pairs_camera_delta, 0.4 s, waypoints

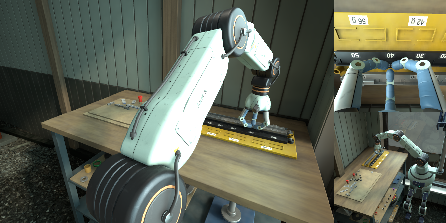R 356 66 789, -1 92 40, -53 -34 77, 10, tips 0 -13 133, 11 6 133, -12 7 133. Base. Camera 414, 0 -92 -40

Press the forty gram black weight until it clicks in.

position x=+0 y=+9 z=+4 grip=-10 thumb thumb_x=+0 thumb_y=+8 thumb_z=+0 index index_x=-8 index_y=-4 index_z=+0 middle middle_x=+7 middle_y=-4 middle_z=+0
